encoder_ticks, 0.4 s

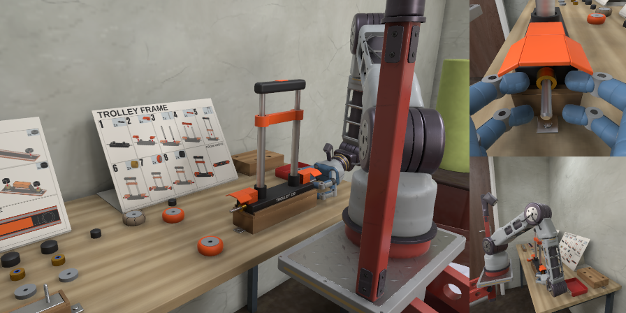R joints 51 56 113 38 83 -83, 608 -133 39, 0 96 -27, 100 0 0, 31, tips 18 -24 131, 18 24 131, -18 22 130, -18 -22 131. Torso joints 343. Base. Camera 14 660 426, 72 -63 -28, -66 -75 0
2627,2682,3338,2475,2990,1101,31,18,-24,131,18,24,131,-18,22,130,-18,-22,131,343,0,0,2048

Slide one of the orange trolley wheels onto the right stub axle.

2643,2689,3308,2458,3011,1112,30,18,-23,131,18,24,131,-18,22,130,-18,-23,131,343,0,0,2048
